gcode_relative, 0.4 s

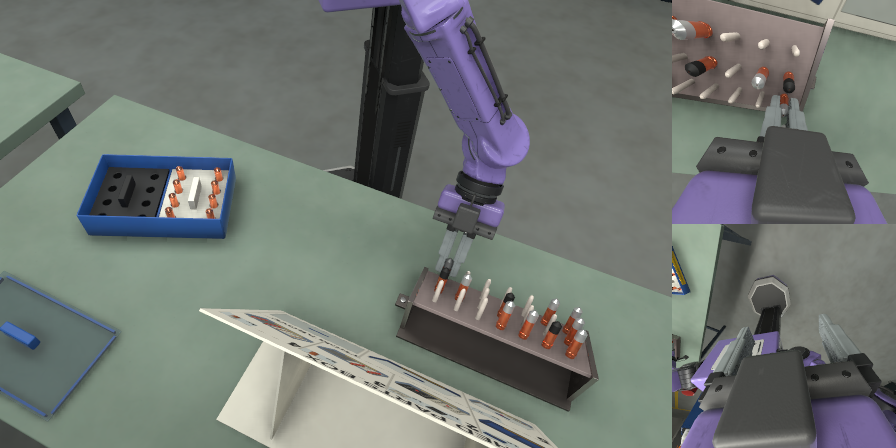R 353 -234 1441, 0 0 -100, 0 -100 0, 94. L 45 677 923, 32 39 -86, 77 -64 -1, 13. Base. Camera 359 1046 1587, -19 -59 -79, -97 26 4

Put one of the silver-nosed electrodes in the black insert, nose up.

T1 G91 G1 X-0.1 Y0.3 Z0.1
T2 G91 G1 X-7.4 Y-21.0 Z42.9 A-0.3 B0.2 C-0.8 S0.0
